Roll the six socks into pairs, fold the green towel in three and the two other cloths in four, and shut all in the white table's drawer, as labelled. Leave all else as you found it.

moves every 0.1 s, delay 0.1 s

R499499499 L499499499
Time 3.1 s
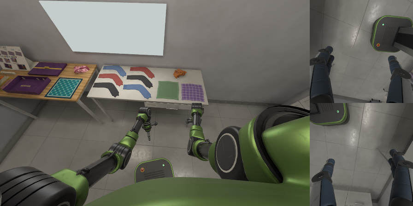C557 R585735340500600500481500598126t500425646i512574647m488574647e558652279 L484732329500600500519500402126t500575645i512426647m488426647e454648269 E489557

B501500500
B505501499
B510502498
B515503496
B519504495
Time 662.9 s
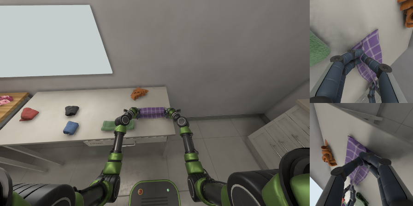C549 R522690389466574558537568436000t500496646i512504647m488505648e553657259 L466690385524583550536445575000t500504646i512495646m488496648e444656257 E497549

R500507496502500501500
L500503498501500500500
hold
R500499499 L500500499
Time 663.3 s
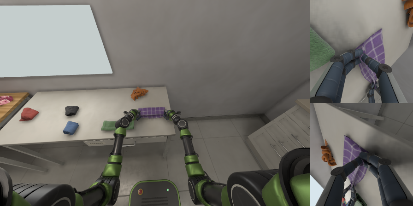C548 R522692388465572559536569437000t500496646i512504647m488505648e554657257 L465691384524583551536444574000t500504646i512495646m488496648e444656256 E497549

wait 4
L500499500
hold
hold
L500499500
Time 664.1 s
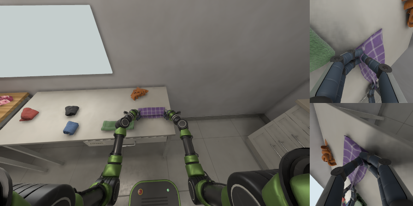C549 R522692388465572559536569437000t500496646i512504647m488505648e554657257 L465691384524583551536444574000t500504646i512495646m488496648e444656256 E497549

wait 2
R500499498 L500499498
R500499496 L500499496
R500499494 L500499494
R500499493 L501499492
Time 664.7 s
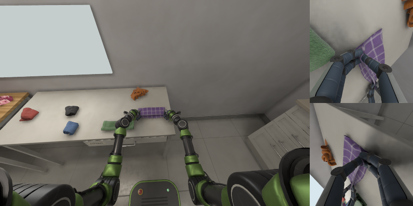C549 R522692387465572559536569437000t500496646i512504647m488505648e554657257 L465691384524583551536444574000t500504646i512495646m488496648e444656256 E497549

R500500493 L501499493
R500500494
L500500497
hold
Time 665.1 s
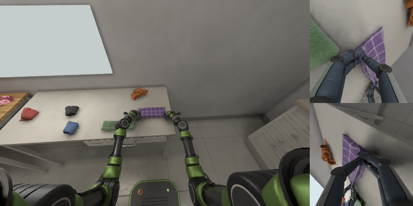C548 R522692385465572559536569437000t500496646i512504647m488505648e554657255 L466691382524583551536444574000t500504646i512495646m488496648e444657254 E497549

hold
hold
R500498499499500499500m500487494 L500498498499500500500m500513494
R501498499t500506496i500495497m500494496 Lt500493496i500504498m500506496
R501497498498500498500t500493499i500507499m500505498 L499497498498500501500t500506499i500493500m500494498
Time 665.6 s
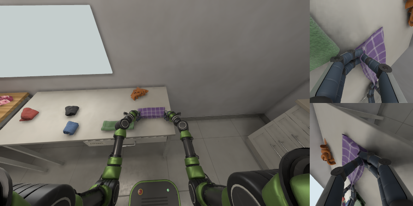C548 R522692385465573559537568437000t500496646i512504647m488505648e554657255 L466691382525583550536444575000t500504646i512495646m488496648e444657254 E497549

R501497498497500498500t500485500i500513499m500512499 L499497498498500501500t500515499i500486500m500485499
R500497498497500498500t500482501i500515500m500514499 L499497498497500501500t500517500i500485501m500486499
R500497498497500498500i500513501m500512500 Lt500514500m500487500
Rt500494500i500506501m500506500 L500498499498500501500t500506500m500494500
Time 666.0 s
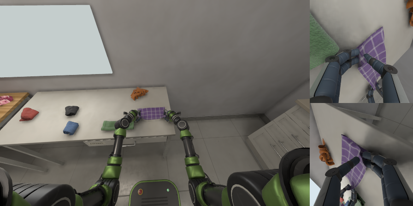C548 R522691385467575557538566435017t500482645i512516646m488516646e554657255 L465691381524584548537446576018t500518645i512483646m488484646e444657255 E497549

Rt500499500 Li500499500m500498500
hold
hold
hold
